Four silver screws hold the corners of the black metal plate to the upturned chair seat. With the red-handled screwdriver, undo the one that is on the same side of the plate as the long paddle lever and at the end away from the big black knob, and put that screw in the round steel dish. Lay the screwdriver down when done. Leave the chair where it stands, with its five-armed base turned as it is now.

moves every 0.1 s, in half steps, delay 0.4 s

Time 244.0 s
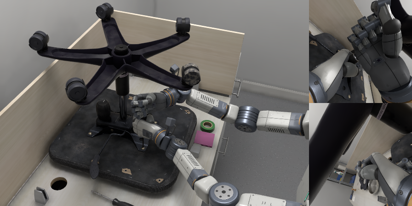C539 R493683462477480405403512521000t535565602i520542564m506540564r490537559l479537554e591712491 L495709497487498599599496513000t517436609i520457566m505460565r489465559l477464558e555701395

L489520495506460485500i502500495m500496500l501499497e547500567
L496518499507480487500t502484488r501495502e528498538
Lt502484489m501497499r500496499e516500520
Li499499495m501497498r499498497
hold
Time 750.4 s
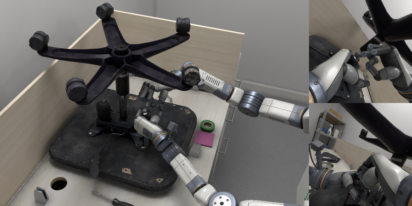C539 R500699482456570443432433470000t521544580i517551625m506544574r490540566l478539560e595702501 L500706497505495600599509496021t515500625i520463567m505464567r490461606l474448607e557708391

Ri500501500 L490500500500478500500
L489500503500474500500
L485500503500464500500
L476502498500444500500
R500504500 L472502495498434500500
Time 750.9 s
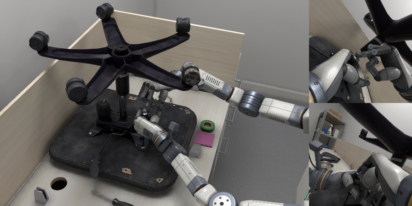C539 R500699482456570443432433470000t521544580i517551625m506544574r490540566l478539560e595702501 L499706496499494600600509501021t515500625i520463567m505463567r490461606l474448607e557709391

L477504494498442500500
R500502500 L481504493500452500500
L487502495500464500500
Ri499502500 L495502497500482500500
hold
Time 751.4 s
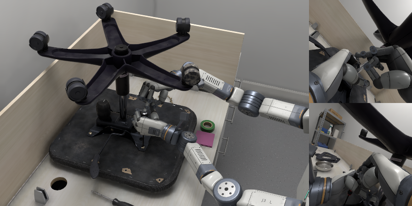C539 R500699482456570443432433470000t521544580i517550625m506544574r490540566l478539560e595702501 L492706496457495590589510544021t515500625i520463567m505463567r490461606l474448607e561708402

hold
R498504500
hold
Ri499503500
Lt500502499i500502503m500501505
R498502500i499504501 Lt500500499m500500506
Li500501504m500499507
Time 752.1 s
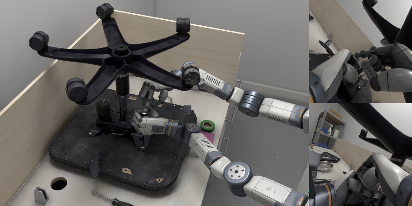C539 R500698482456570443432433470000t521544580i517550625m506544574r490540566l478539560e595702501 L489706494438495579578510562021t515500625i520463567m505463567r490461606l474448607e570705416

Lt500502500i500501504m500501505
Ri499503500 Lt500501500m500502501
R500502498 Lt500499500i500502502m500502498
Lt500498500i500501500
Lt500499500m500500499
Lt500501500i499500500m500500501
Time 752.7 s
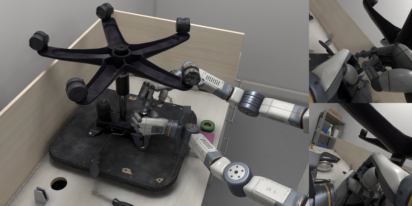C539 R500698482456570443432433470000t521544580i517550625m506544574r490540566l478539560e595702501 L489707494439495579578510561020t515500625i520465572m505463574r490461606l474448607e570705415

Lm500500501
Lt500500499
Ri499504501 Lt500499500
hold
L501500502500506500500t500501500
Ri499503500 L507500506500522500500
L513498507502538500500t499500500
R499502498 L521498507502556500500t500499500i501499500
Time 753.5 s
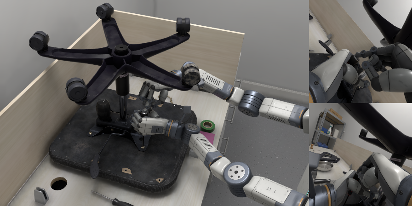C539 R500698482456570443432433470000t521544580i517550625m506544574r490540566l478539560e596702501 L489707494439495579578510561018t515500624i519467573m505465574r490461606l474448607e570705415

L527498507500568500500t500499500e452502410
L524500502498558500500
L516500500500538500500i500500501
L510500500500528500500
L509502498500524500500i499501501e497502487
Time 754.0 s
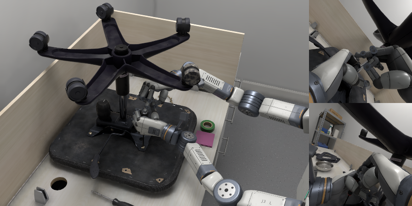C539 R500698482456570443432433470000t521544580i517550625m506544574r490540566l478539560e595702501 L494706497468494595594509532019t515500624i520466573m505465574r490461606l474448607e562709402

L509502498500522500500i499501500e496500491
L506502499500514500500
Ri499502500 L500502500i500500499
Li501499498
L500500500500500500500i501499499
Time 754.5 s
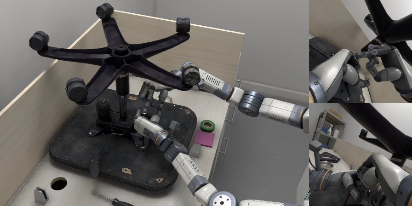C539 R500698482456570443432433470000t521544580i517550625m506544574r490540566l478539560e595702501 L500706497503495600600510498018t515499624i519466575m505465574r490461606l474448607e557709391

hold
Ri499503500 Li500500501
Li500498497m500499495
hold
Ri499504500 Lm500499495
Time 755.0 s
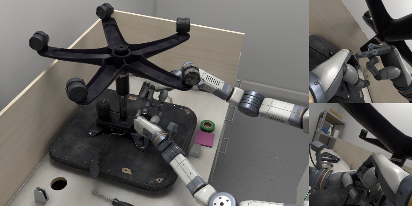C539 R500698482456570443432433470000t521544580i517549625m506544574r490540566l478539560e595702501 L500706497505495600599509495018t515499624i520466573m505465574r490461606l474448607e557709391

Li500498497m500498496
Li500498497m500498497
Li500498497m500498497
Li500498497m500498497
Li499498497m500497497
Li499498497l501500501
Lt500501500i500498497m500497499
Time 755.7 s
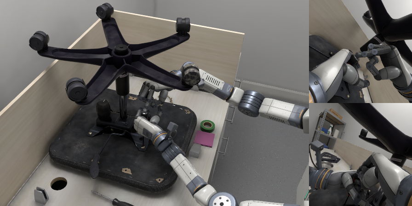C539 R500698482456570443432433470000t521544580i517551625m506544574r490540566l478539560e595702501 L500706497505495600599509495022t515499624i520461567m506463566r490461606l474448607e557709391

Lm500497499l501499501
Lt500501500i501498497
Li501498497m500497499l500500499
Lt500499500l499500499
Ri500501500 L496498499500490500500t500502500i501498497m499497499l499499499
L492498500500480500500t500502500l500500499e504506507
L489500502500476502500
L487500501500470502500
L480500499500452500500e511484540
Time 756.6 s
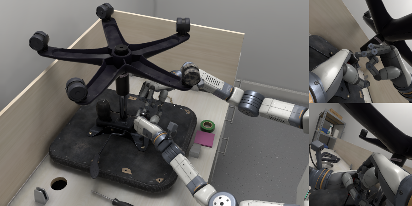C539 R500699482456570443432433470000t521544580i517551625m506544574r490540566l478539560e595702501 L500706497504495600600509496024t515500624i521460565m506461565r490461606l473447607e557709392

L472502497500436500500e528484571
L475502494498438500500e538488581
L481502493498448500500e548486582
Ri499502500 L485502492500460500500e553484579
L493502496500478500500e537490550
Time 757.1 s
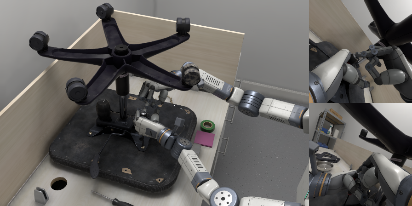C539 R500698482456570443432433470000t521544580i517550625m506544574r490540566l478539560e595702501 L495706497471494595595509530027t515502624i521460564m505461565r490461606l473447606e560707401

L499502498500492502500
hold
Ri499503500
Ri499504500 Lt499502499i500502503m500501505l502501501
Lt499501500m500500507l503503500
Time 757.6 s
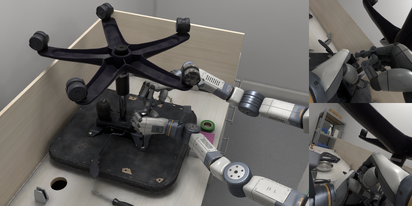C539 R500698482456570443432433470000t521544580i517549625m506544574r490540566l478539560e595702501 L489707494439495579578509561027t515502624i521460564m505461565r490461606l473447606e570705416

Lt500498500i500501504m500499507l504504500
Lt500496500i500501503m501499507l502502500
Ri499504501 L500500502i500502503m501500505l500499500
Lt500503500m500503502l498496500
Ri499504501 Lt500502500i500503501m500504500
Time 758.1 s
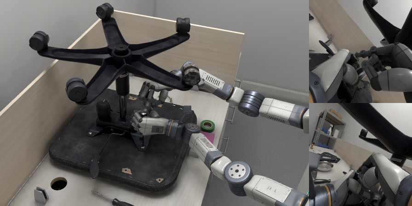C539 R500698482456570443432433470000t521544580i517549625m506544574r490540566l478539560e595702501 L489707494438495579578510562027t514504624i521462567m505462570r490461606l475449607e570705416

Ri499505501 Lt501500500i499503500m499503498l500498500
Lt500497500i499504500l501500500
Li499503501
Lt500501500i499502502
Lt500501500i499501504
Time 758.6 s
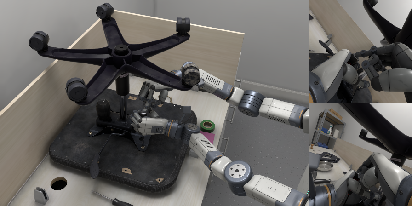C539 R500698482456570443432433470000t521544580i517550625m506544574r490540566l478539560e595702501 L489707494439495579578510562024t515503624i521464571m505463575r490461606l474447607e571704416

Lt501500500i500499505
L501500502500504500500t500499500i501497504
Ri499504501 L507500504500520498500i502495501
L513498505500534498500
Ri499503500 L517498504500552500500i501499497
Ri500501500 L525498508500568502500i500502496e452504410
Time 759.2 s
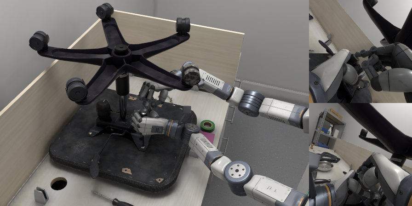C539 R500698482456570443432433470000t521544580i517551625m506544574r490540566l478539560e595702501 L489707494439495579578510562019t515501624i519468575m505465574r490461606l474447607e571704416

L526500504500562502500i499504496e465496432
L520500501500542500500i498504497
L514502501500530500500i497504498
L510502500500526500500t500501500i497503499e497502487
Ri499505501 L506502499500518500500i499501501e498500493
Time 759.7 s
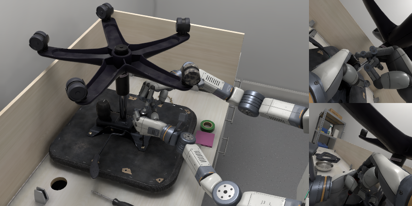C539 R500698482456570443432433470000t521544580i517550625m506544574r490540566l478539560e595702501 L496706497478495597597510522020t515500624i521465574m505465574r490461606l474447607e558708395

Lt500499500i501498502
Lt500499500i503496503
Ri499505501 Li503495502
Ri499505501 L500500500500500500500i503495502
Ri499505501 Li502497500
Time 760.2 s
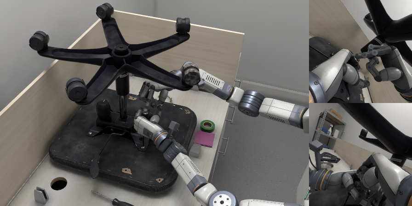C539 R500698482456570443432433470000t521544580i517549625m506544574r490540566l478539560e595702501 L500706497502495600600510499018t515501624i518469572m505465574r490461606l474447607e557708392

Li499499496m501500494
Li498501493
Li498501493m501499495
Li497500493m500498496
Li497500493m500498496
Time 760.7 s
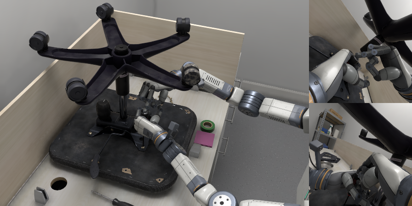C539 R500698482456570443432433470000t521544580i517550625m506544574r490540566l478539560e595702501 L500706497503494600600509498021t515500624i522463575m505465574r490461606l474447607e556708391

Lt500502500
Lt500501500i499499495m500498497
Lt500499500i501498498m500497498
Ri499503500 Lt500499500i503497499m500497499
hold
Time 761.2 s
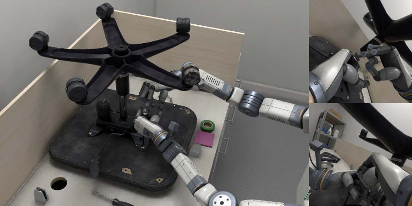C539 R500698482457570443432433470000t521544580i517551625m506544574r490540566l478539560e595702501 L500706497503494600600509498021t515500624i519464568m505464567r490461606l474447607e556708391

hold
hold
L494500501500486500500
Ri499502500 L487502501500474500500
L483502502500460500500
